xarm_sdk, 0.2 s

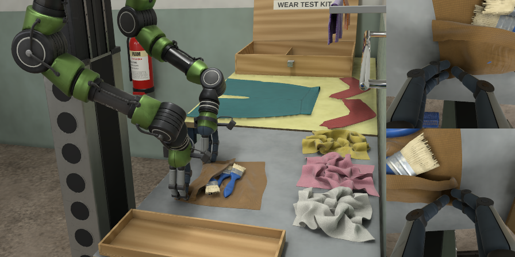R 213 -127 818, 0 0 -100, 0 -100 0, 3, tips 0 -11 146, 12 9 147, -12 10 146. L 214 109 818, 0 0 -100, -1 -100 0, 2, tips 0 10 146, 12 -10 147, -12 -10 147. Base. Camera 628 -1185 1405, -32 89 -34, 95 32 -5
right.set_servo_cartesian([212.9, -126.5, 817.6, 179.8, -0.1, -0.2])
right.set_gripper_position(21)
right.move_thumb(0.0, -10.8, 145.5)
right.move_index(11.5, 9.1, 146.6)
right.move_middle(-11.5, 9.8, 146.4)
left.set_servo_cartesian([214.0, 108.9, 817.8, -179.9, 0.2, -0.4])
left.set_gripper_position(16)
left.move_thumb(0.0, 9.7, 145.7)
left.move_index(11.5, -9.6, 146.5)
left.move_middle(-11.5, -10.0, 146.8)
base.move(0.0, 0.0, 0.0)

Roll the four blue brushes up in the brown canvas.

right.set_servo_cartesian([210.2, -126.8, 816.7, 179.8, 0.1, -0.2])
right.set_gripper_position(31)
right.move_thumb(0.0, -11.1, 145.9)
right.move_index(11.5, 10.3, 147.3)
right.move_middle(-11.5, 11.7, 147.4)
left.set_servo_cartesian([211.7, 108.8, 815.7, -179.9, 0.3, -0.4])
left.set_gripper_position(36)
left.move_thumb(0.0, 11.7, 146.0)
left.move_index(11.5, -10.0, 147.4)
left.move_middle(-11.5, -11.9, 147.6)
base.move(0.2, 0.0, 0.0)
